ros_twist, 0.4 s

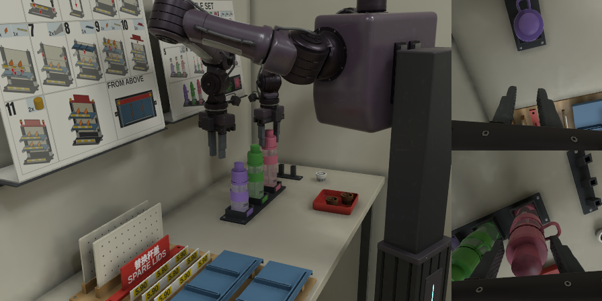R 511 -89 192, 0 0 -100, 9 -100 0, 64. L 404 223 234, 0 1 -100, -100 -8 0, 28. Base. Camera -659 1030 632, 75 -59 -28, -63 -78 -3

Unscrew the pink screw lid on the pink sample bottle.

right_twist: {linear: {x: -0.001, y: 0.000, z: -0.002}, angular: {x: 0.00, y: 0.01, z: 0.00}}
right_gripper: {position: 0.040}
left_twist: {linear: {x: 0.000, y: 0.000, z: 0.000}, angular: {x: 0.00, y: 0.00, z: 0.00}}
left_gripper: {position: 0.028}
cmd_vel: {linear: {x: 0.000, y: 0.000}, angular: {z: 0.000}}
